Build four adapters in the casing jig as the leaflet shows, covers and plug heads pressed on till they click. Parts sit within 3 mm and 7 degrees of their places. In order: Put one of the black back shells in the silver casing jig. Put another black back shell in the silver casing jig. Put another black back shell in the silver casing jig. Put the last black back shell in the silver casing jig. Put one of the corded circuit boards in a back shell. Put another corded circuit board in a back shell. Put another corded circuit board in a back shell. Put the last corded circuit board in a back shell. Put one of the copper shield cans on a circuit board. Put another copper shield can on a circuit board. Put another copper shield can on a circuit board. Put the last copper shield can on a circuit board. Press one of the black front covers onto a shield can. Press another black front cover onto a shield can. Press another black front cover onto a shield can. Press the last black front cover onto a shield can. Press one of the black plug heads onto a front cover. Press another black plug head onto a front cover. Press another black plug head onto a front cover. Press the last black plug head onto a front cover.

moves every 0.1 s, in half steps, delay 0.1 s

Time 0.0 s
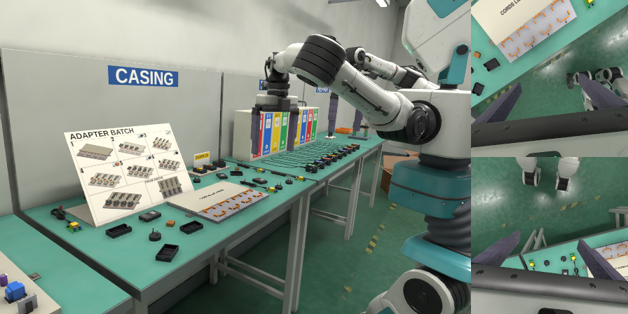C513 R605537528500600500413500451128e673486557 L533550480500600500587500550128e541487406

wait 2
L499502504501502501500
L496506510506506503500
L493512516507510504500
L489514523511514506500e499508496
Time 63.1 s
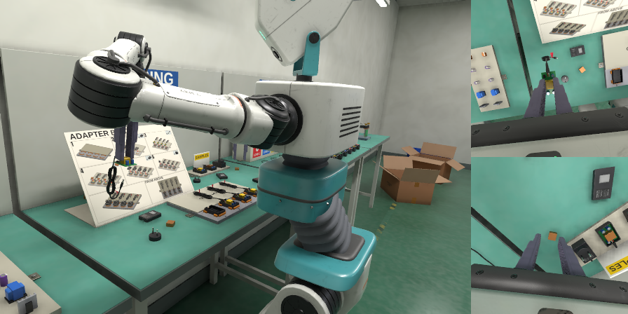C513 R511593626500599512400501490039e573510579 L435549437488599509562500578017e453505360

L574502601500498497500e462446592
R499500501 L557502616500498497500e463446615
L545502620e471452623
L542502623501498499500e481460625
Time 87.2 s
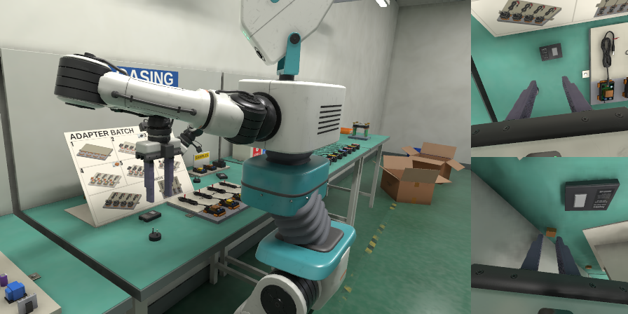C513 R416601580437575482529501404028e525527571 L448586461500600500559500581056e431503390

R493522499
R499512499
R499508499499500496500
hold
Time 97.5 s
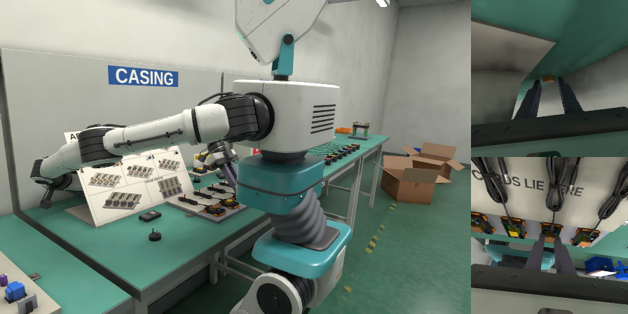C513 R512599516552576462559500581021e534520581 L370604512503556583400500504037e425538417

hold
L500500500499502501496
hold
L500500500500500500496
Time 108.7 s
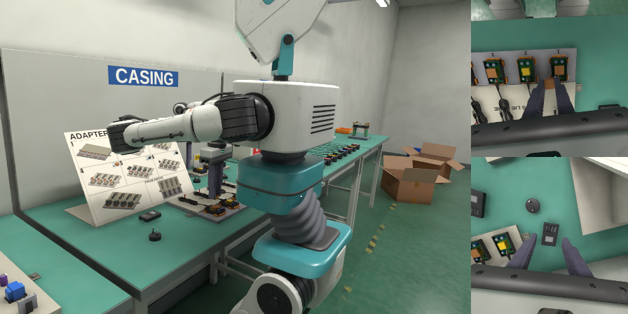C513 R444596579500600500413500450056e518519569 L490594493500600499448499415021e431537444

L554498534501512499500
L531500520501508499500
hold
hold
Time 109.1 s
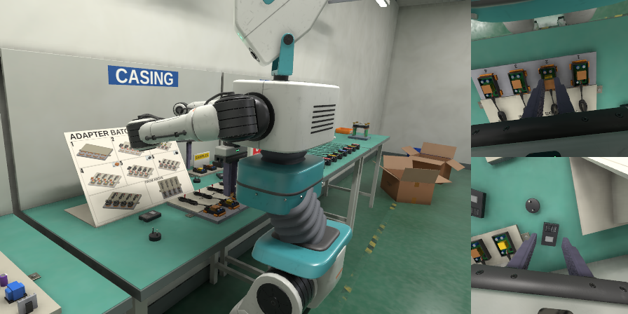C513 R444596579500600500413500450056e518519569 L500594499500600500441500419021e438537458

L500500500
hold
R500506500 L500504500
R501520499 L500516500
R501534499 L500522500
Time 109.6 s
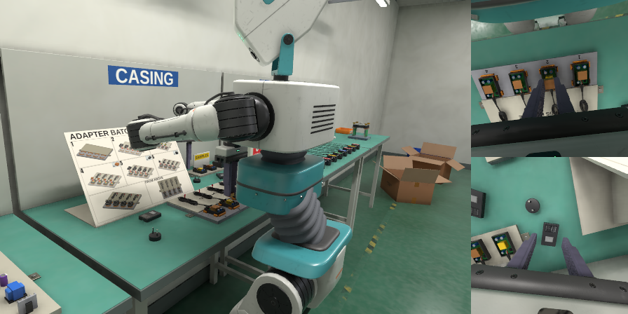C513 R444596579500600500413500450056e518519569 L501594499500600500441500419021e438537458

R500538500 L499516501
R499534499 L499512501
R500528497 L500510500
R499520499 L500510500
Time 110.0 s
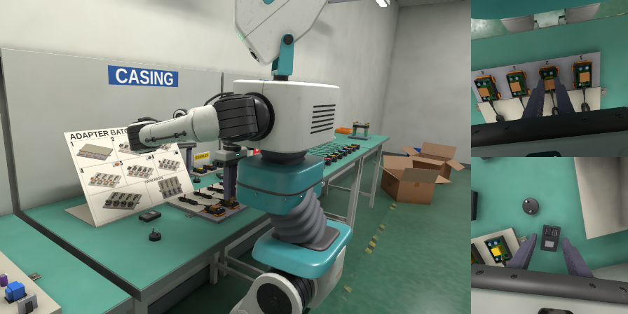C513 R444604579500600500413500450056e517523568 L500598499500600500441500419021e438539457

R500510500 L500514500
L500514500
hold
L500502500
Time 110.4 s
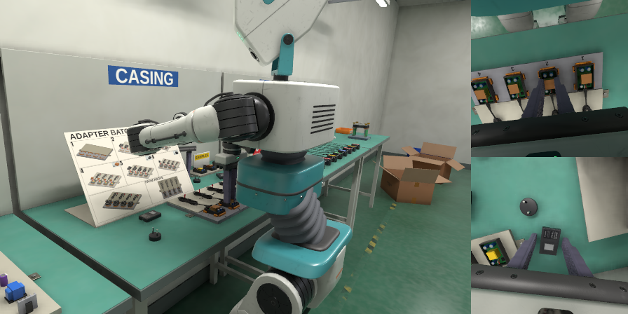C513 R444607579500600500413500450056e517525568 L500601499500600500441500419021e439540457

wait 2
R500500500500500500460 L500502500500500500535
R500500500500500500460
R500500500500500500460
hold
R500500500500500500460
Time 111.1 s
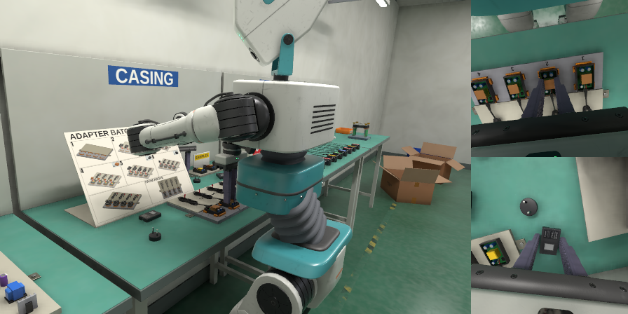C513 R444606579500600500413500450038e517525568 L500601499500600500441500419027e439540457

R500500500500500500490
R500500500500500500490
R500500500500500500490
R500494500 L500494500
R500476500 L500476500
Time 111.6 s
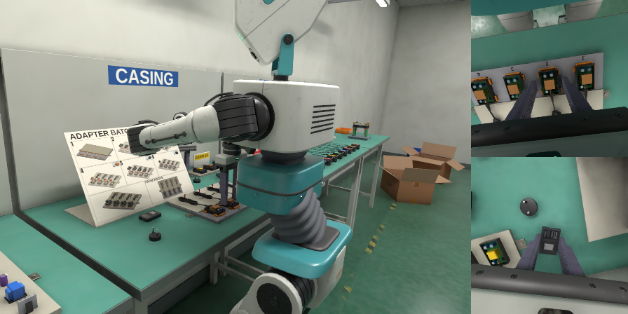C513 R444606579500600500413500450038e517525568 L500601499500600500441500419056e439540457

R506458497500506500500 L494464497500504500500
R518442490500518500500 L482464490500514500500
R534444480500534500500 L460472483500528500500
R552466464499552499500 L433486474500546500500
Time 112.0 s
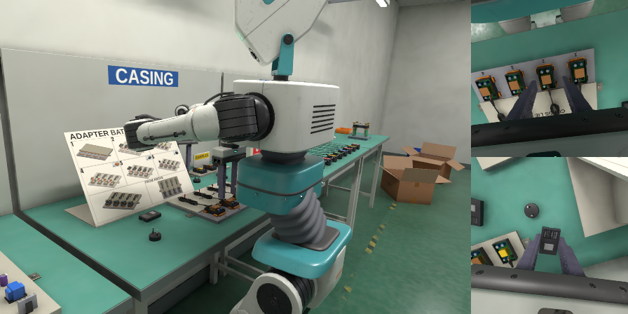C513 R447596577500600501409500458038e520520571 L498594498500600500435500424056e437537456

R565490451499566499500 L412498464499562501500
R570498440499572499500 L396500457499572501500
R569500433499574499500 L392500453500576500500
R566502427499576499500e535482518 L389500453500576500500
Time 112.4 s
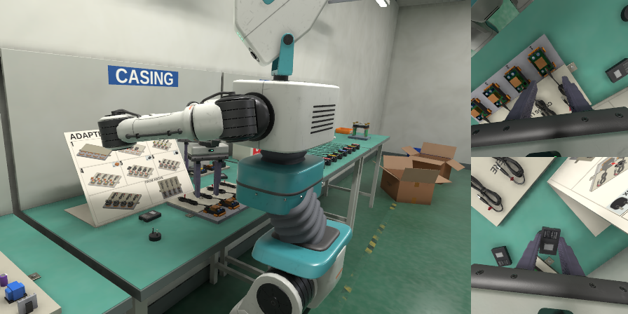C513 R461593566500600501400499506038e532514580 L478593490500600500408500462056e428533438

R560502425499578499500 L389500453499576501500
R556500420499578499500 L388500454499576501500
R552502416499576499500 L392500456499576501500
R547502415499576499500 L401502458499570501500
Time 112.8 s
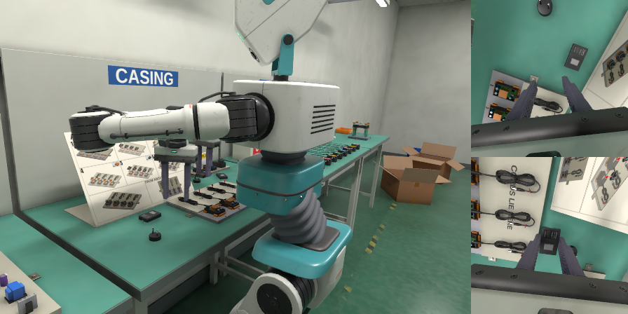C513 R473594549500600501420499560038e539511583 L454593479500600500402500517056e424529413

R545500415497578500500 L419506465499560501500
R543500413497578500500e484488490 L445514476500542500500
R542500412499576499500 L467516488500526500500
R542500412499576499500 L486510494
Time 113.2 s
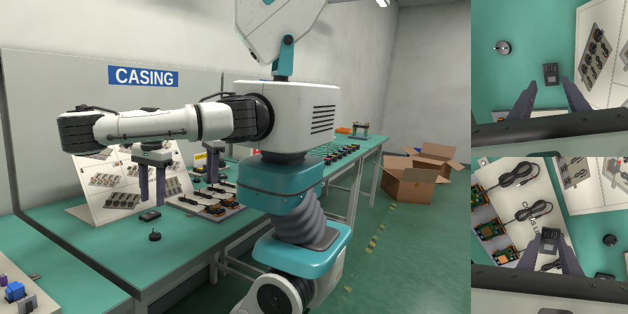C513 R483594531500600500465500594038e537509582 L438595473501600500415501553056e425527399

R542500415500578500500
R542500415500578500500
R543500416499574499500 L500500500
R543500425499570499500
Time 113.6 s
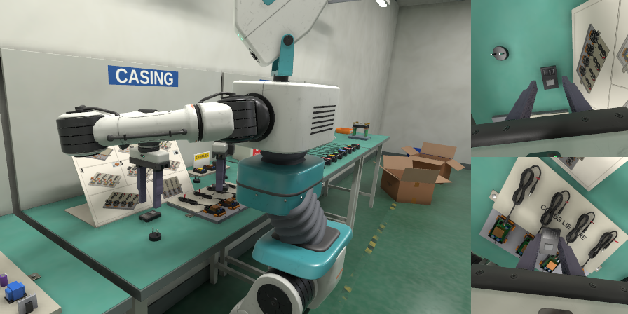C513 R492594512500600500521500598038e528507576 L437596473500600500417500555056e425528398

R538500439499562499500
R527500459500544500500
R514500477500526500500
R506500491
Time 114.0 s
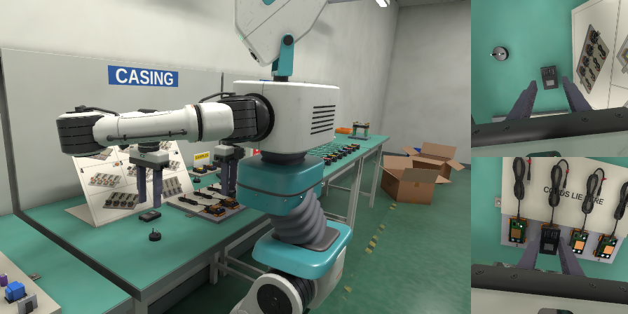C513 R499594500500600501557500582038e520507570 L437596473500600500417500555056e425528398

hold
hold
R501518499 L501516501
R501532499 L501532501
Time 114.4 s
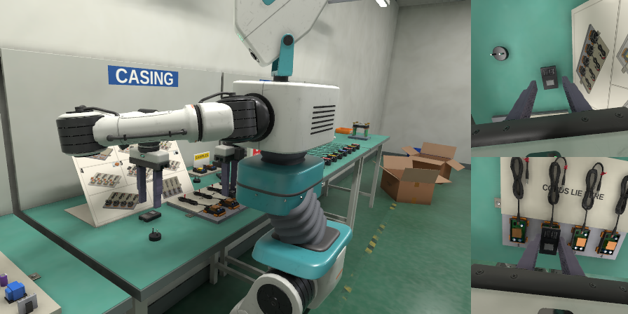C513 R500594500500600500559500581038e520507569 L437596473500600500417500555056e425528398

R500528500 L500540503
R500516500 L499536501
R500512500e499500501 L500530500
R500512500 L500522500
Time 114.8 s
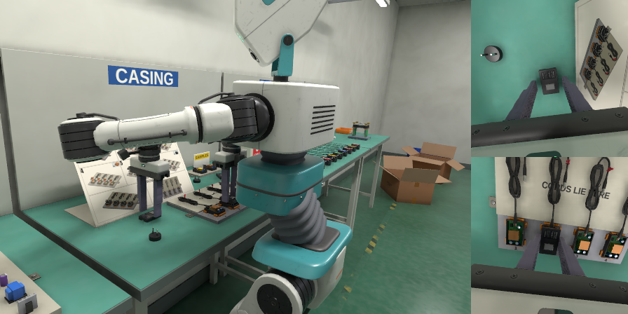C513 R500599499500600500559500581038e519511569 L437604473500600500417501555056e426531399

R500514500 L500512500
R500516500
R500522500 L500500500
R501528501
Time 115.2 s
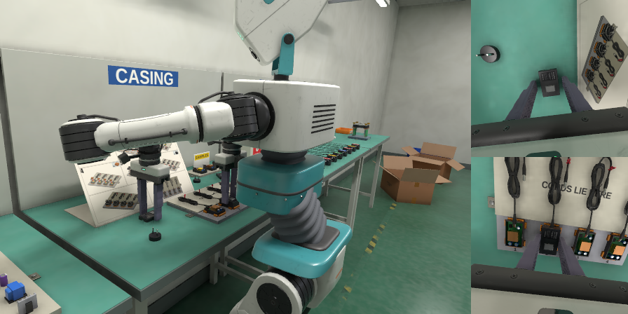C513 R500601499500600500559500581038e518511569 L438606473500600500417500555056e426532399

R500532500
R501534501
hold
hold
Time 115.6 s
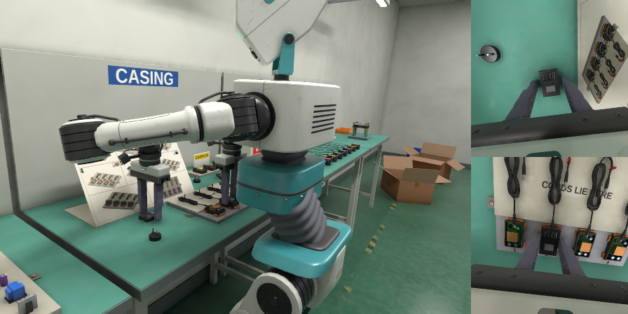C513 R500601499499600501559500581038e518511569 L438606473500600500417500555056e426532399

R503518500
R503506500
R503504500
hold
hold
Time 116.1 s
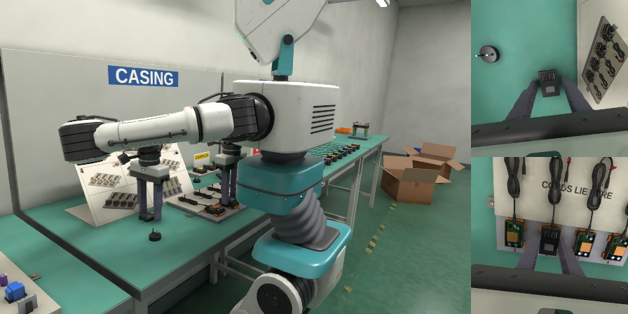C513 R500601499500600500559500581038e518512569 L437606473500600500417500555056e426532399

hold
R500504500499500499518 L500502500500500500460
L500502500500500500460
L500500500500500500460
hold
